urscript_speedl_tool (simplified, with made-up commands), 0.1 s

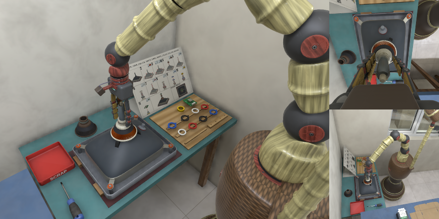R -139 613 688, -1 100 0, 67 1 -74, 56. Base. Camera 834, 3 63 77, 100 -5 0

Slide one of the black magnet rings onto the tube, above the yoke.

speedl(in_tool([0.000, 0.000, 0.000, 0.00, 0.00, 0.00]), a=5)
rq_move(146)
set_base([0.000, 0.000, 0.00])
